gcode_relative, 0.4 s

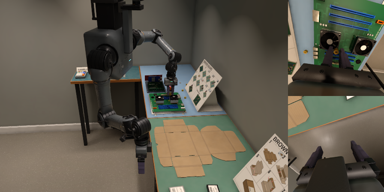R 313 -447 99, 0 0 -100, 24 -97 0, 94. L 298 364 88, 0 0 -100, -94 -35 0, 23. Base. Camera 578 -1293 897, -25 86 -45, 96 28 -1

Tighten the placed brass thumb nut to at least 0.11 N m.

T2 G91 G1 X-0.2 Y0.2 Z-0.5 A0.0 B0.0 C48.2 S22.9
